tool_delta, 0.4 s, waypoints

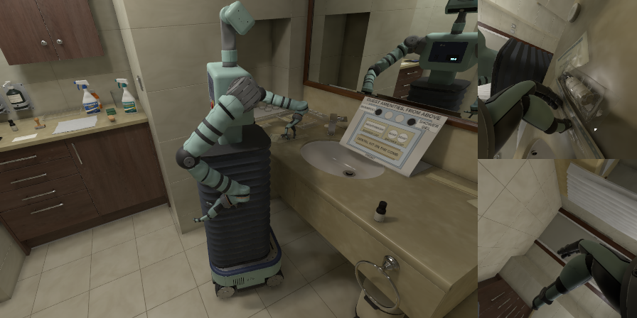R -211 735 818, -82 34 46, -42 18 -89, 81, tips 13 -10 103, 18 89 104, 3 90 105. L 294 670 1401, 10 94 -33, 91 5 40, 30, tips 12 -18 105, 18 -59 105, 3 -61 105. Base. Camera 1028, -3 50 87, 100 6 0

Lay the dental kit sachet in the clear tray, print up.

R500500500500500500500t500500500i500500500m500500500 L496466504500500500501t500500500i500498500m501499500 B500500500
